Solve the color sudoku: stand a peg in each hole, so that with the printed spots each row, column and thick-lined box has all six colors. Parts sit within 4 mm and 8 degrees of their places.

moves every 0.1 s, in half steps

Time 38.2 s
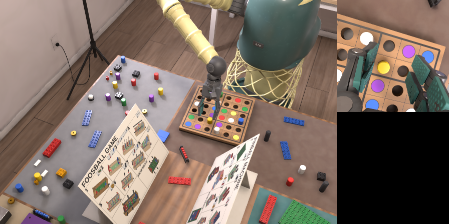C549 R541816525489595470406500535056e488725641

R412460512508500498500e472504550
R402480514508500496500e470516548
R398492514510500496500e472520542
R396498514510500498500e474522536
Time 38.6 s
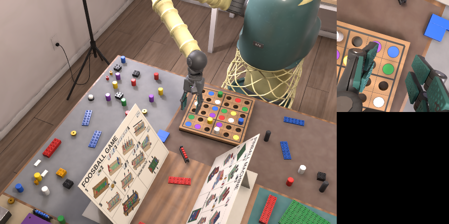C549 R521810529492597476406501535056e482727651

R396498516510500498500e476522532
R396500516510500498500e480522528
R396500514510500498500e484520520
R396500514512500498500e486520516
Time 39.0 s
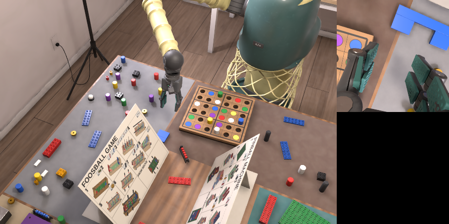C549 R497810532495599484406500535056e477732658

R398498516512500498500e488518512
R398500516510500498500e490518508
R398500516510500498500e492518504
R398504514510500498500e494520498
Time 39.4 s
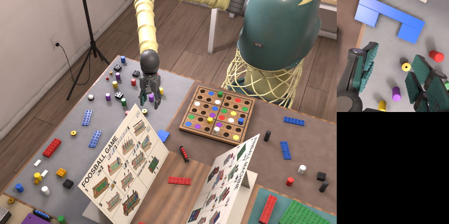C549 R474810536498600492406500534056e474737660

R400510514508502498500e494520494
R402520514508502500500e494524492
R416532514508500500500e494528488
R436544510506500500500
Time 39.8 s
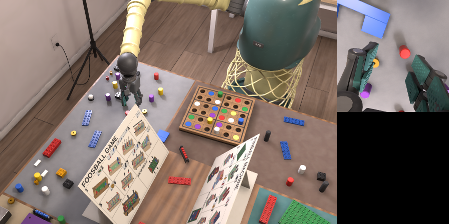C549 R453814539500600498406500535056e473742658

R462544506
R484534502
R498520500
R502508498
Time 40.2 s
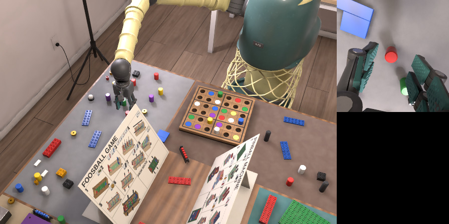C549 R448822540500600500406500535056e472746657

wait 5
R502498500
hold
hold
hold
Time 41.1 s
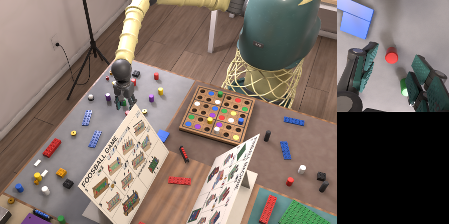C549 R448822540499600500406500535056e472746657

R502510502502500500486
R504524502
R504534502
R502536502500500498500e494522500
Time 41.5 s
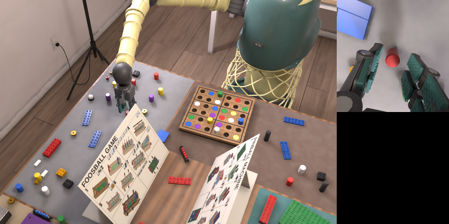C549 R448828540500600501406500535042e472747656

R500532502e494522500
R500528500e496516498
R502520500
R502510500
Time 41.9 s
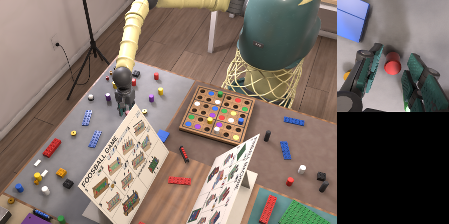C549 R449834540501600501406500535042e471751656

R500504500
hold
R502500500500500500475
hold
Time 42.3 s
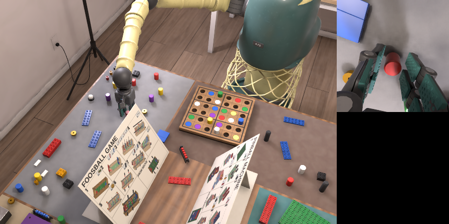C549 R449834540501600500406500535026e471751656

hold
R500498500
R500488500
R500470500
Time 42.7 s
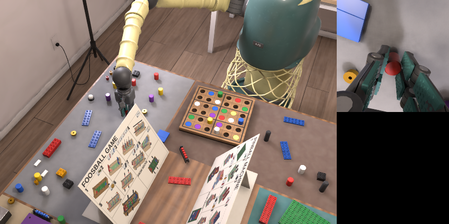C549 R448832540501600500406500535022e471751656

R504446500
R510424498e506472506
R526420492
R550430486
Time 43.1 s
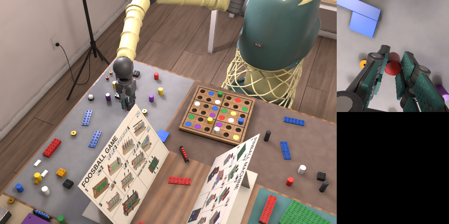C549 R452817539500600500406500535022e473745657

R574446480
R592464476e514474486
R600480474e514482482
R600492474e516482474
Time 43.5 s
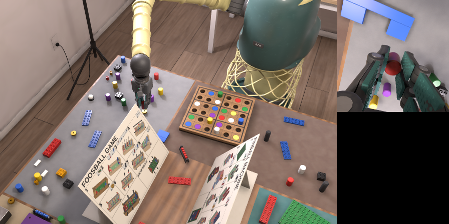C549 R472810534500600500406500535022e476738654

R602498474e516484472
R604498474e518486470
R604500474e520486466
R602500474e522486464
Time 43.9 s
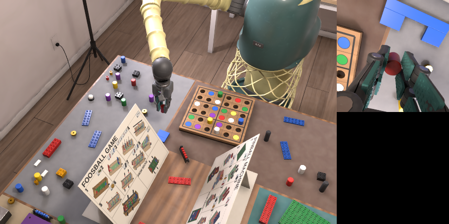C549 R495810528500600501406500535022e480734647

R602498474e524484462
R602498476e526486460
R602500474e530486456
R602502474e532488454
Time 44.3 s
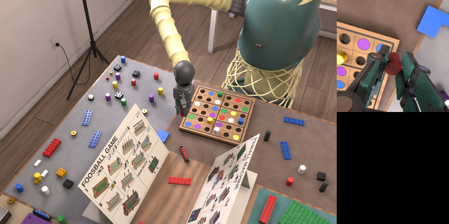C549 R517810522500600500406500535022e486731638

R602504474e532492452
R600510476e534494452
R590520478e532500454
R572530482e526506460
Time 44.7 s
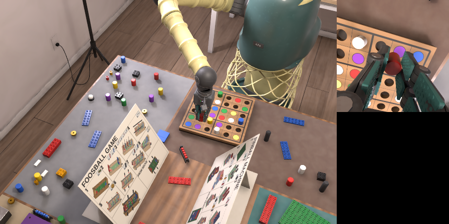C549 R538814517500600501406499535022e494729627

R548532488e516510470
R524528494
R508520498
hold
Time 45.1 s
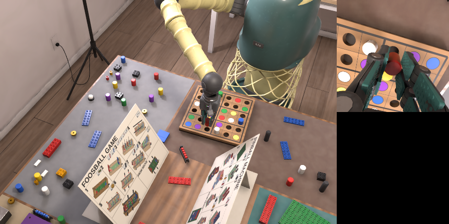C549 R542819516500600500406500535022e496731623

hold
hold
hold
R502512500
R502524500
